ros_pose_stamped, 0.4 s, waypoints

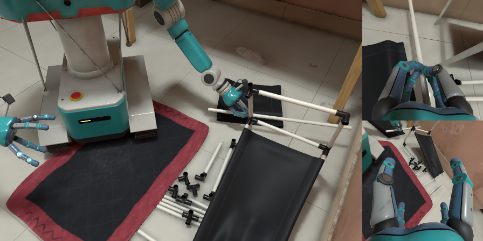R 434 -108 320, 17 90 -41, 95 -26 -18, 126, tips 0 -73 123, 72 0 123, 0 72 123, -72 0 123. L 250 594 100, 55 62 -56, 75 -8 65, 2, tips 0 -1 119, 7 0 118, 0 -16 122, -11 0 121. Camera 1022 168 947, -67 13 -73, 20 98 -1
right_pose: {position: {x: 0.4338, y: -0.1082, z: 0.3196}, orientation: {x: -0.695, y: -0.471, z: -0.382, w: 0.387}}
right_gripper: {position: 0.1261}
right_thumb: {thumb_x: 0.0000, thumb_y: -0.0725, thumb_z: 0.1232}
right_index: {index_x: 0.0724, index_y: 0.0000, index_z: 0.1233}
right_middle: {middle_x: 0.0000, middle_y: 0.0724, middle_z: 0.1233}
right_ring: {ring_x: -0.0724, ring_y: 0.0000, ring_z: 0.1233}
left_pose: {position: {x: 0.2503, y: 0.5938, z: 0.0998}, orientation: {x: 0.565, y: 0.678, z: 0.470, w: 0.014}}
left_gripper: {position: 0.0017}
left_thumb: {thumb_x: 0.0000, thumb_y: -0.0012, thumb_z: 0.1192}
left_index: {index_x: 0.0072, index_y: 0.0000, index_z: 0.1181}
left_middle: {middle_x: 0.0000, middle_y: -0.0162, middle_z: 0.1217}
left_ring: {ring_x: -0.0114, ring_y: 0.0000, ring_z: 0.1208}

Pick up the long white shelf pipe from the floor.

right_pose: {position: {x: 0.4337, y: -0.1082, z: 0.3195}, orientation: {x: -0.695, y: -0.471, z: -0.382, w: 0.387}}
left_pose: {position: {x: 0.2363, y: 0.5883, z: 0.2531}, orientation: {x: 0.630, y: 0.600, z: 0.493, w: 0.023}}
left_gripper: {position: 0.0000}
left_thumb: {thumb_x: 0.0000, thumb_y: -0.0170, thumb_z: 0.1063}
left_index: {index_x: -0.0140, index_y: 0.0000, index_z: 0.1020}
left_middle: {middle_x: 0.0000, middle_y: 0.0143, middle_z: 0.1006}
left_ring: {ring_x: 0.0142, ring_y: 0.0000, ring_z: 0.1007}
